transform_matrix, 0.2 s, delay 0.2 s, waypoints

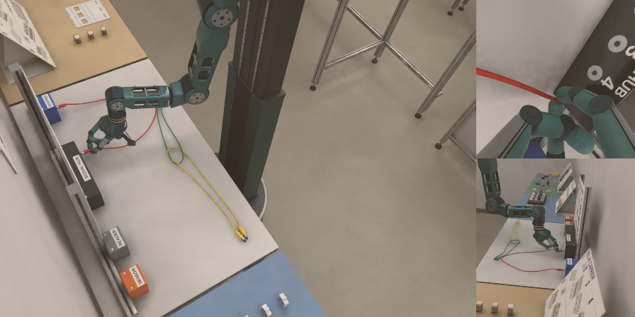R 505 -95 901, 71 -1 -70, 70 -1 71, 17, tips 0 30 106, 9 5 154, -9 5 154. Base. Camera 649 865 2256, -36 -41 -84, -84 53 10
matrix: 0.009 0.702 0.712 0.505 1.000 -0.008 -0.005 -0.095 0.002 0.712 -0.702 0.901; gripper: 0.017; thumb: 0.000 0.030 0.106; index: 0.009 0.005 0.154; middle: -0.009 0.005 0.154
base: 0.000 0.000 0.000

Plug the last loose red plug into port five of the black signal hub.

matrix: 0.008 0.696 0.718 0.520 1.000 -0.006 -0.005 -0.095 0.001 0.718 -0.696 0.902; gripper: 0.002; thumb: 0.000 0.029 0.105; index: 0.001 0.001 0.148; middle: 0.001 -0.001 0.146
